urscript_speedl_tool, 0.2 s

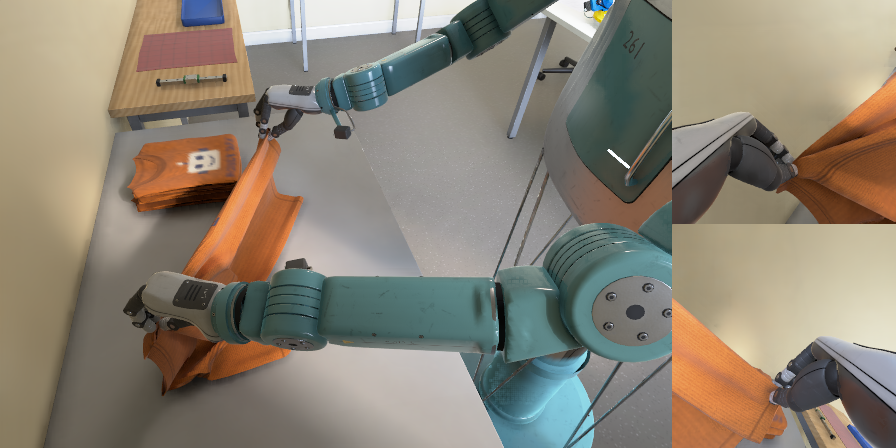R -137 472 715, -53 84 10, -83 -54 16, 0, tips 15 38 125, 22 50 126, 4 51 126. L -222 474 288, -52 85 11, 83 53 -17, 0, tips 16 -41 123, 18 -56 125, 4 -55 125. Base. Camera 652, 0 72 70, 100 0 0

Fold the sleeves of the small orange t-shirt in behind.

speedl(in_tool([0.000, -0.064, -0.016, -0.08, 0.00, 0.00]), a=5) # right
rq_move(255) # right
set_thumb([0.000, 0.000, 0.000]) # right
set_index([0.000, 0.000, 0.000]) # right
set_middle([0.000, 0.000, 0.000]) # right
speedl(in_tool([-0.005, 0.065, -0.019, 0.03, -0.03, -0.02]), a=5) # left
rq_move(255) # left
set_thumb([0.000, 0.000, 0.000]) # left
set_index([0.000, 0.000, 0.000]) # left
set_middle([0.000, 0.000, 0.000]) # left
set_base([0.000, 0.000, 0.00])
